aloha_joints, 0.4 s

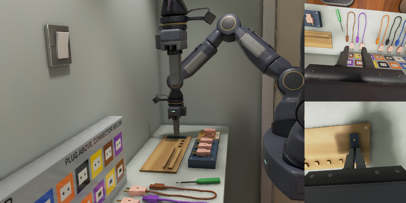R joints 9 43 4 91 -31 49 16, 516 -256 33, 0 0 -100, 0 -100 0, 4. L joints -15 7 -9 87 -19 88 7, 413 269 327, -1 0 -100, 0 100 0, 30. Torso joints 514. Base. Camera 269 1054 417, 25 -95 -18, -97 -25 -5
[-0.260, 0.128, -0.163, 1.523, -0.324, 1.533, 0.116, 0.27, 0.157, 0.757, 0.077, 1.580, -0.548, 0.848, 0.274, 0.04, 0.514, 0.000, 0.000, 0.000]

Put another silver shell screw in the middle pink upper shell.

[-0.260, 0.128, -0.163, 1.524, -0.325, 1.533, 0.116, 0.27, 0.147, 0.717, 0.086, 1.583, -0.534, 0.888, 0.267, 0.00, 0.514, 0.000, 0.000, 0.000]
